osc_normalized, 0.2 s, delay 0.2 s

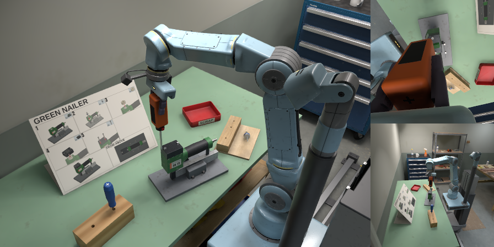R 459 151 383, 4 19 -98, 97 -26 -1, 41. Base. Camera -189 726 1016, 52 -57 -64, -74 -67 0

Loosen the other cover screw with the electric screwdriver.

[-0.056, 0.275, -0.096, 0.001, 0.002, 0.065, 0.12, 0.000, 0.000, 0.000]
